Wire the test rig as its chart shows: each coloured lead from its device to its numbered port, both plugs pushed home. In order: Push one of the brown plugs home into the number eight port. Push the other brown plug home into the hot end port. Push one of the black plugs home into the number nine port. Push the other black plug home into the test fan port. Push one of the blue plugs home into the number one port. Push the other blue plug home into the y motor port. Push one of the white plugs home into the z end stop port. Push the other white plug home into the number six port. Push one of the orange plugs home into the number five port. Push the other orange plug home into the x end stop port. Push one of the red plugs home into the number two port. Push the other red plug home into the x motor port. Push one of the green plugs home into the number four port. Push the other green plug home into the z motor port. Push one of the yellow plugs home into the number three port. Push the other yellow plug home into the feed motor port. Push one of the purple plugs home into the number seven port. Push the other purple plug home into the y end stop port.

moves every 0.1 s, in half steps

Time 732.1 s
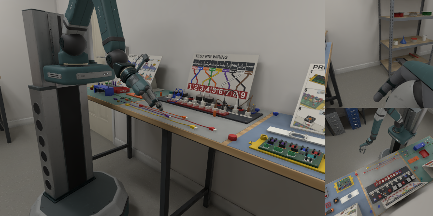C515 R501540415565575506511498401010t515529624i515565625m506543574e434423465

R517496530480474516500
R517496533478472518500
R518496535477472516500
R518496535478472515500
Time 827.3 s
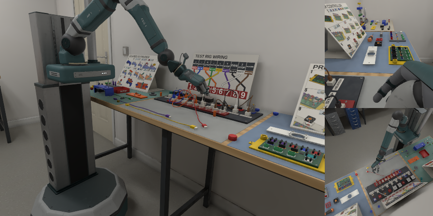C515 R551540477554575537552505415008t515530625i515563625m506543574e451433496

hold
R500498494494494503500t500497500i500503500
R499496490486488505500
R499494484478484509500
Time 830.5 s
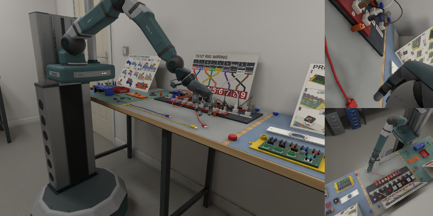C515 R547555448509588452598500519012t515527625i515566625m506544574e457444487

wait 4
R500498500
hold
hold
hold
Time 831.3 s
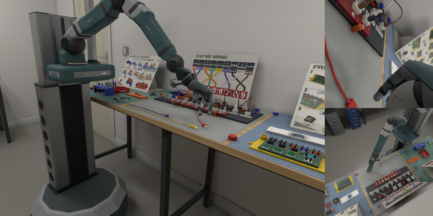C515 R547555448509588453598500519012t515527625i515566625m506544574e457444487

R500528500
R499554501
R499564501
R500552500
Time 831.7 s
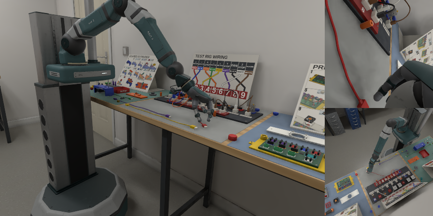C515 R547563448509588453598500519012t515527625i515566625m506544574e460449486

R497532500
hold
R500506500500500500500t501500500
hold
Rt501506500i500497501
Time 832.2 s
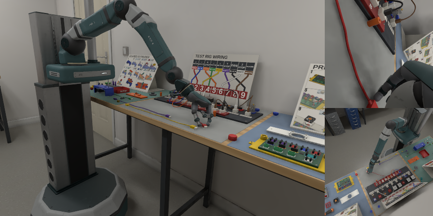C515 R547567448509587452598500519012t514527624i515565625m506544574e461452485

hold
Ri500495500
Rt501506500i501493500
Ri501493500
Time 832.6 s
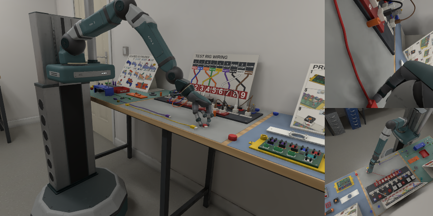C515 R547566448510587452598499519004t515534625i515562627m506544574e461452486

Rt500503500i501492500
Rt501506498i502491497
R496508498t502513495i503485494m500500497
R496504498t502518493i504480491
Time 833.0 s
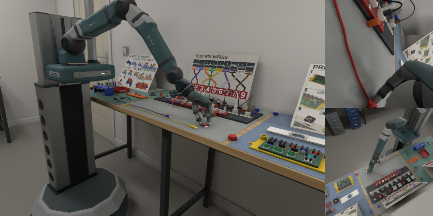C515 R547566448510587452598499519002t515535624i515561626m506544573e461452486

R496482498m500500497
R497454500503502500500m500500497
R497426503506508495500t502515495i502484494m500500497
R495416510513514491500t501510497i500490497m500500497
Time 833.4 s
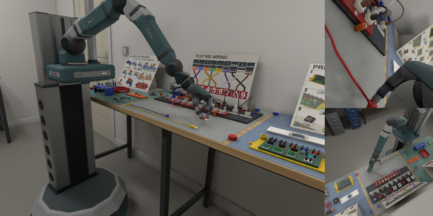C515 R547559449510588454599498517002t515534624i517560626m506544569e458446487

R495424513519520488500t502509498i500491498m500500497
R497436514522522485500m500500497
R495448515522522485500m500500497
R495452515520522484500m500500497
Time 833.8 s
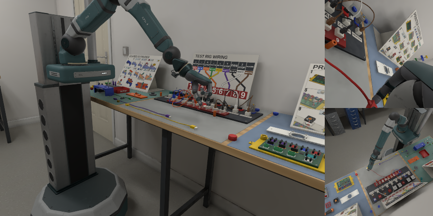C515 R546544453513593466599486499003t515534625i515560626m507544565e452436489

R495456513520522484500
R495462513519520485500
R495468510515514489500m500501499
R497478508512510492500
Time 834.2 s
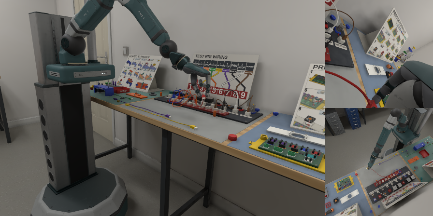C515 R545536455518595476596478485004t515534625i515560626m507545563e448431491

R498488504507506496500
hold
hold
B500500501
B497500510
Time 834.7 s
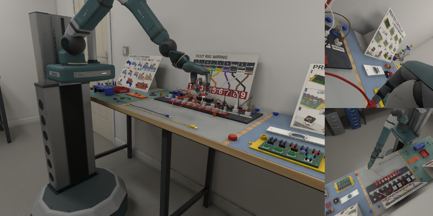C515 R545535456519596478596477482004t515534625i515560626m507545563e447430492

B492500527
R500498503 B486499547
R500496506 B483499561
B481499566
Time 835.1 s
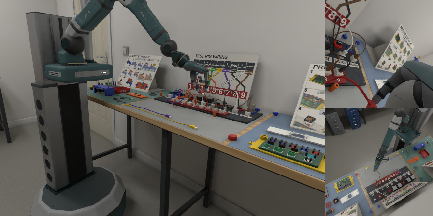C515 R548535478521596480597477493004t515534625i515560626m507545563e446430502

B482499562
B485499552
B490499535
B494500516
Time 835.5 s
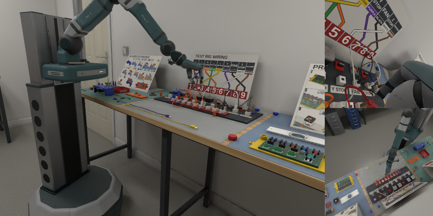C515 R547535507524596483597477508004t515534625i515560626m507545563e444430516

R500502494 B492500503
B483500499
B471500501
B459500505
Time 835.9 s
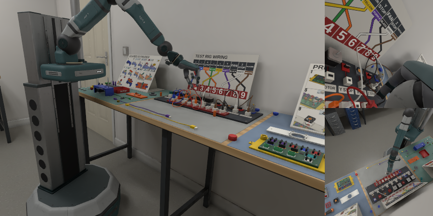C515 R542536509524596484597477508004t515534625i515560626m507545563e438430519

B449499507
B441499508
R499498501 B435499507
B432499507
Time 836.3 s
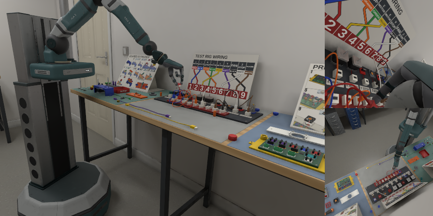C515 R521536523524596484597477510004t515534625i515560626m507545563e417430530

B430499507
B431499506
B434499506
B439499506
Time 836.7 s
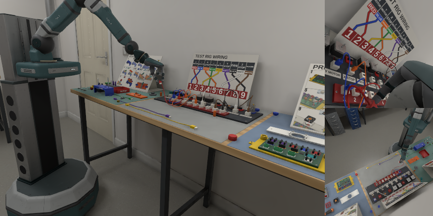C515 R499535536525596485597477512004t515534625i515560626m507545563e392430543

B446500505
B455500503
B465500503
B476500503
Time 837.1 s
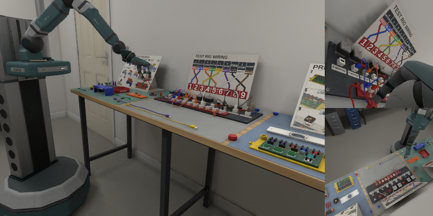C515 R478535547525596485596477513004t515534625i515560626m507545563e374430551

hold
hold
hold
hold
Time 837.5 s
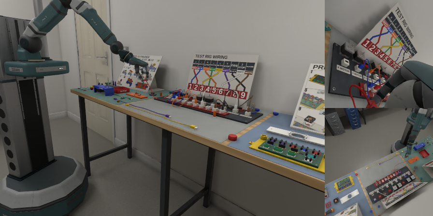C515 R476536549525596485596477513004t515534625i515560626m507545563e371430552

hold
hold
hold
hold
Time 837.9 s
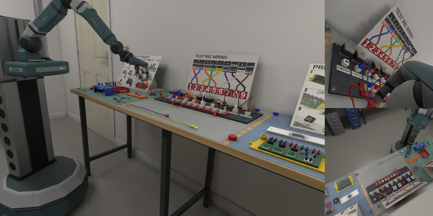C515 R476535549525596485596477513004t515534625i515560626m507545563e371430552

R507498505507506499500
R517500506514512495500t500509497
R525500509522516491500
R526500511526520490500
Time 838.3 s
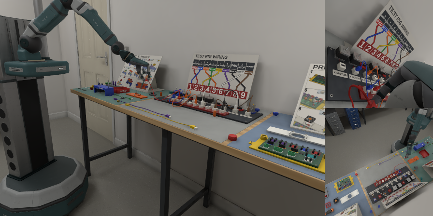C515 R478535550527596492596474504004t515534625i515560626m507545563e373432552

R529498514529520490500
R529502514530520491500
R532502514532520490500
R532500514532520490500
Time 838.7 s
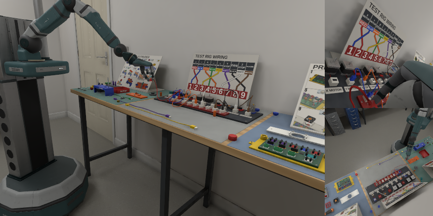C515 R485535554533594508594469484004t514534624i515560626m507545563e376435553

R531500513532520490500
R531500513532520490500
R531502513532518490500t502510497i502490496
R529502514532518490500
